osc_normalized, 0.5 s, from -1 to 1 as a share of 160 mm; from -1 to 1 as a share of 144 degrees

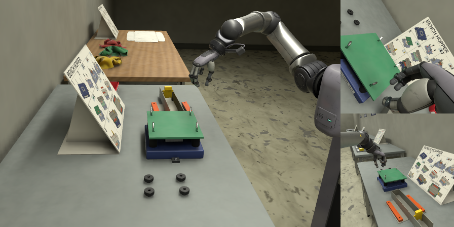R 481 -206 192, 0 0 -100, 100 0 0, 22, tips 12 22 105, 20 57 105, 5 57 106, -8 34 56. Base. Camera 914 799 522, -28 -88 -38, -96 29 4

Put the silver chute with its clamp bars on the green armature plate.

[0.010, 0.001, -0.005, 0.000, 0.001, 0.000, 0.44, 0.000, 0.000, 0.000, 0.000, 0.000, 0.000, 0.000, 0.000, 0.000, 0.000, 0.000, 0.000, 0.743, 0.260, -0.058]
